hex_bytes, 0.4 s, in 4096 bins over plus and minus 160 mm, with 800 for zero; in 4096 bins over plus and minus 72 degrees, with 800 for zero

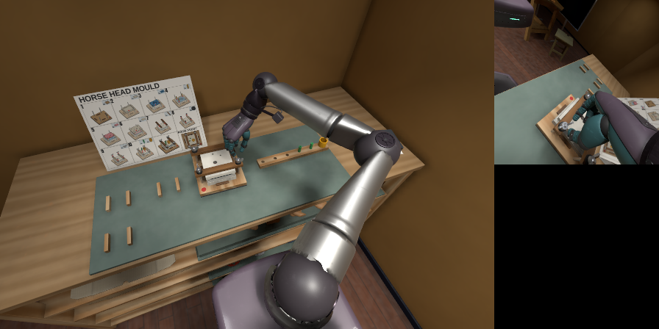R -32 589 524, -1 100 0, -82 0 -57, 7, tips 15 31 124, 16 62 126, 7 44 74, -10 40 66, -21 39 59. Base. Camera 751, 0 78 62, 100 0 0

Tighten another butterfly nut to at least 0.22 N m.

81880D8867FD7FC791EC5800800800800800800800800800800800800800800800800800800
